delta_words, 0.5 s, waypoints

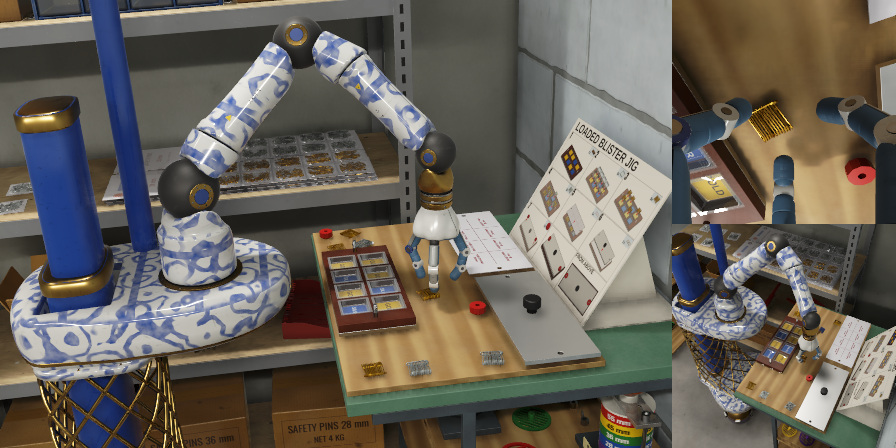R 148 717 1413, -1 100 0, 74 1 -67, 56, tips 0 -36 147, 31 18 147, -31 18 147. Base. Camera 766, -3 39 92, 100 6 0

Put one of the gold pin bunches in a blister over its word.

R right 1 down 18 near 1 cw 1 close 1t500500500i500500500m499500500
